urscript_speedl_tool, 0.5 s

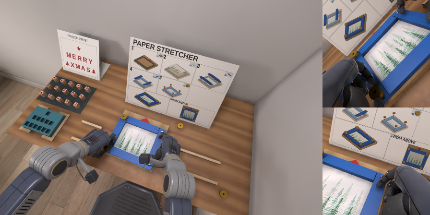R 6 623 152, -40 90 15, 35 0 94, 47, tips 18 4 124, 15 89 124, 6 43 74, -10 40 66, -22 39 59. L -195 636 148, 0 100 0, -55 0 -83, 12, tips 19 -28 106, 18 -65 108, 7 -45 70, -10 -41 62, -22 -40 56. Base. Camera 1470, 3 88 47, 100 -4 0

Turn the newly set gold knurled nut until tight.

speedl(in_tool([0.000, 0.000, 0.000, 0.00, 0.00, 0.00]), a=5) # right
rq_move(137) # right
set_thumb([0.001, -0.001, -0.001]) # right
set_index([0.001, 0.000, -0.002]) # right
set_middle([0.000, 0.000, 0.000]) # right
set_ring([0.000, 0.000, 0.000]) # right
set_little([0.000, 0.000, 0.000]) # right
speedl(in_tool([0.000, 0.000, 0.000, 0.00, 0.00, 0.00]), a=5) # left
rq_move(255) # left
set_thumb([-0.013, -0.004, 0.000]) # left
set_index([0.007, 0.005, -0.001]) # left
set_middle([0.000, 0.000, 0.000]) # left
set_ring([0.000, 0.000, 0.000]) # left
set_little([0.000, 0.000, 0.000]) # left
set_base([0.000, 0.000, 0.000])
